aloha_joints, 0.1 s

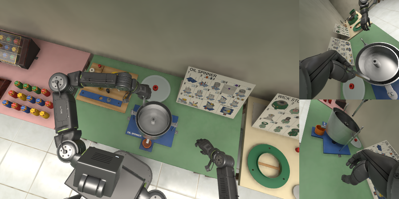R joints 79 87 -88 112 112 -53 -46, 424 -329 968, 0 0 -100, 49 87 0, 28, tips 13 19 104, 18 60 106, 3 60 105, -11 60 102, -23 62 92. L joints 105 47 -88 112 99 -61 8, 478 72 1126, 1 1 -100, -51 86 0, 2, tips 13 -28 104, 14 -48 106, 5 -38 53, -9 -35 47, -18 -34 43. Torso joints 737. Base. Camera 159 -107 2055, 33 15 -93, 50 -86 3
[1.834, 0.814, -1.544, 1.955, 1.723, -1.067, 0.138, 0.02, 0.013, -0.028, 0.104, 0.014, -0.048, 0.106, 0.005, -0.038, 0.053, -0.009, -0.035, 0.047, -0.018, -0.034, 0.043, 1.378, 1.527, -1.537, 1.962, 1.953, -0.926, -0.798, 0.35, 0.013, 0.019, 0.104, 0.018, 0.060, 0.106, 0.003, 0.060, 0.105, -0.011, 0.060, 0.102, -0.023, 0.062, 0.092, 0.737, 0.000, 0.000, 0.000]

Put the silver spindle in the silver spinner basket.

[1.802, 0.653, -1.512, 1.944, 1.747, -1.040, 0.095, 0.00, 0.015, -0.041, 0.100, 0.016, -0.035, 0.101, 0.005, -0.038, 0.053, -0.009, -0.035, 0.047, -0.018, -0.034, 0.043, 1.378, 1.528, -1.537, 1.963, 1.954, -0.925, -0.799, 0.35, 0.013, 0.019, 0.104, 0.018, 0.060, 0.106, 0.003, 0.060, 0.105, -0.011, 0.059, 0.102, -0.024, 0.063, 0.092, 0.737, 0.000, 0.000, 0.000]
